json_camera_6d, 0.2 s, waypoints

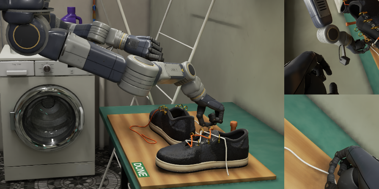R 236 117 1548, 1 96 27, 94 -10 32, 0, tips 19 39 107, 21 51 108, 6 43 72, -10 40 64, -21 39 58. L 62 -118 1579, 75 36 56, -57 -9 82, 9, tips 18 -30 107, 18 -64 108, 6 -43 74, -10 -40 66, -21 -39 60. Base. Camera 526, 3 -97 -25
{"right": {"position": [0.236, 0.117, 1.548], "rotation": [-0.330, -0.250, 0.910, 0.944, -0.098, 0.315], "gripper": 0.000, "thumb": [0.019, 0.039, 0.107], "index": [0.021, 0.051, 0.108], "middle": [0.006, 0.043, 0.072], "ring": [-0.010, 0.040, 0.064], "little": [-0.021, 0.039, 0.058]}, "left": {"position": [0.062, -0.118, 1.579], "rotation": [-0.344, 0.929, -0.140, -0.567, -0.086, 0.819], "gripper": 0.009, "thumb": [0.018, -0.030, 0.107], "index": [0.018, -0.064, 0.108], "middle": [0.006, -0.043, 0.074], "ring": [-0.010, -0.040, 0.066], "little": [-0.021, -0.039, 0.060]}, "base": [0.000, 0.000, 0.000]}

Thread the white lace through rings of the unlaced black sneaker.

{"right": {"position": [0.228, 0.072, 1.543], "rotation": [-0.305, -0.253, 0.918, 0.952, -0.079, 0.295], "gripper": 0.000, "thumb": [0.019, 0.049, 0.101], "index": [0.022, 0.042, 0.102], "middle": [0.006, 0.043, 0.069], "ring": [-0.010, 0.040, 0.061], "little": [-0.020, 0.040, 0.056]}, "left": {"position": [0.068, -0.113, 1.574], "rotation": [-0.298, 0.952, -0.067, -0.521, -0.103, 0.847], "gripper": 0.009, "thumb": [0.017, -0.029, 0.106], "index": [0.018, -0.064, 0.108], "middle": [0.006, -0.043, 0.075], "ring": [-0.010, -0.040, 0.066], "little": [-0.021, -0.039, 0.060]}, "base": [0.000, 0.000, 0.000]}
